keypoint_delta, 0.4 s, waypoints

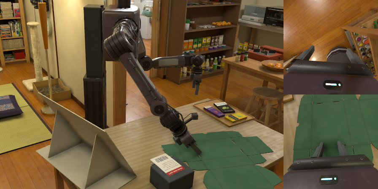R 266 718 1077, 63 76 13, 21 0 -98, 45. L 391 745 1828, 0 100 0, -1 0 -100, 110. Base. Camera 1494, 1 40 92, 100 -3 0

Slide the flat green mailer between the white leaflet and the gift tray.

R421502473463500536498501561 L500500500500501499500500499 B500500500
